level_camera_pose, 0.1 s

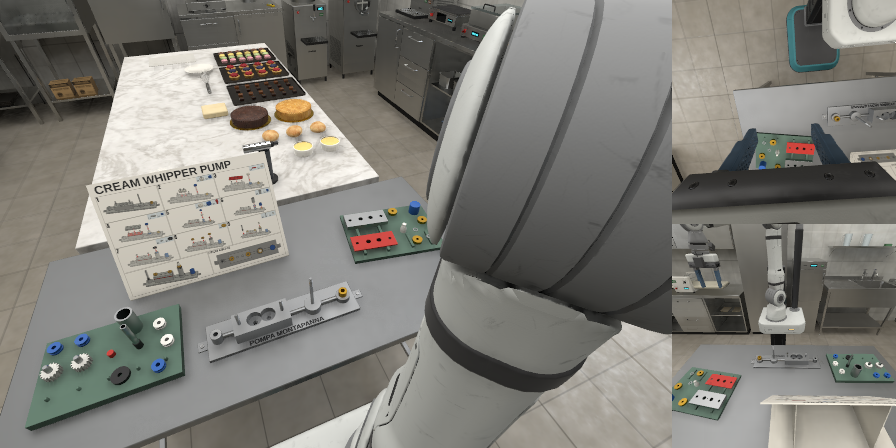R 259 329 431, 1 100 0, -93 1 -37, 69. Base. Camera 715, 0 68 73, 100 0 0
R565582358501600500407501463069 B500500500

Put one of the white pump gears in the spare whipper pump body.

R552587356500600500407500463029
